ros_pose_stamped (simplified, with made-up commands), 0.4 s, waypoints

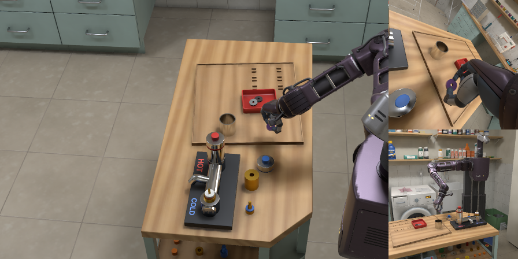R 380 -441 82, 0 0 -100, 75 -66 0, 11, tips 15 22 91, 15 54 92, 5 37 54, -8 34 49, -18 34 44. Base. Camera 118 745 1319, 27 -64 -72, -94 -34 -6
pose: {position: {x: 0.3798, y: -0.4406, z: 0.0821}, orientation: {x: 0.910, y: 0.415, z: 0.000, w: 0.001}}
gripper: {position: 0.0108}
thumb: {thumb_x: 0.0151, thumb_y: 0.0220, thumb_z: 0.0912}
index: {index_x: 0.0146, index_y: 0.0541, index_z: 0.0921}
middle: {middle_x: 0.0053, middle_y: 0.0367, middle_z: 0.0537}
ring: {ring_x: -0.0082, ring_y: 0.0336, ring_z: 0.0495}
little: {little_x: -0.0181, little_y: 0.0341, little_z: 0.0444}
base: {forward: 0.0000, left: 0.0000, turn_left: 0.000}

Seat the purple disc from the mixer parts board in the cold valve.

pose: {position: {x: 0.4075, y: -0.3542, z: 0.1409}, orientation: {x: 0.789, y: 0.614, z: 0.002, w: -0.002}}
gripper: {position: 0.0000}
thumb: {thumb_x: 0.0151, thumb_y: 0.0267, thumb_z: 0.0884}
index: {index_x: 0.0156, index_y: 0.0480, index_z: 0.0896}
middle: {middle_x: 0.0053, middle_y: 0.0375, middle_z: 0.0525}
ring: {ring_x: -0.0082, ring_y: 0.0345, ring_z: 0.0481}
little: {little_x: -0.0180, little_y: 0.0348, little_z: 0.0429}
base: {forward: 0.0000, left: -0.0001, turn_left: 0.000}
